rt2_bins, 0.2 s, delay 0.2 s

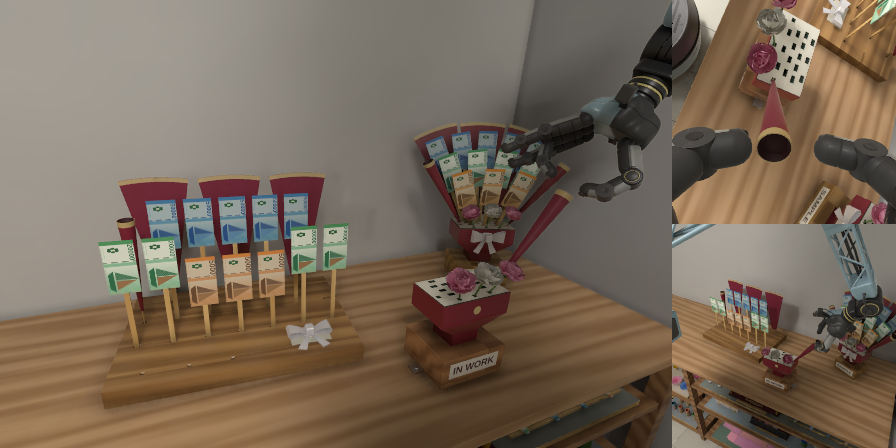R 546 -440 352, 19 55 -81, 94 15 32, 44, tips 0 -35 157, 30 115 165, 0 32 160, -30 110 169. Base. Camera 188 232 490, 82 -47 -33, -49 -87 3

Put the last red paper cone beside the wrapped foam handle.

0 141 161 138 119 127 134 184 128 128 128 128 129 127 128 128 128 128 127 129 128 128 128
